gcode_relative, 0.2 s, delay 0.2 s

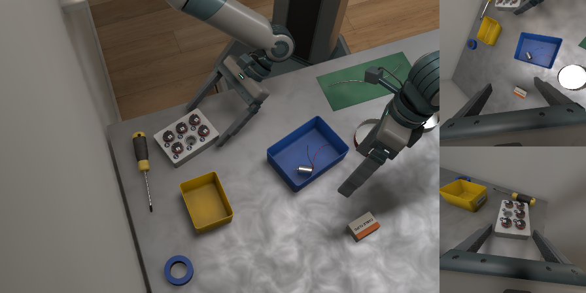R 627 39 824, 72 -33 -62, -41 -91 0, 114. L 641 402 986, 33 -19 -92, -94 -5 -33, 118. Camera 1130 403 1913, -38 -25 -89, -51 86 -2

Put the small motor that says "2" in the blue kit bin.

T1 G91 G1 X-11.6 Y5.4 Z8.8
